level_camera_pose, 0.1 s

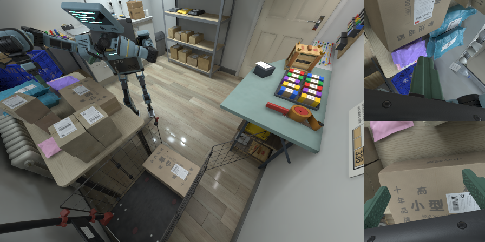R -844 439 666, 11 98 -17, -79 20 59, 104. L -667 432 916, -77 63 -13, -49 -71 -50, 0. Base. Camera 1490, -1 77 64, 100 2 0
R289610416511598483421520559104 L333608479423563487451429450000 B500500500

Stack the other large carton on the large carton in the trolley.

R289614417511598483422519559104 L333612479423563488450429450000
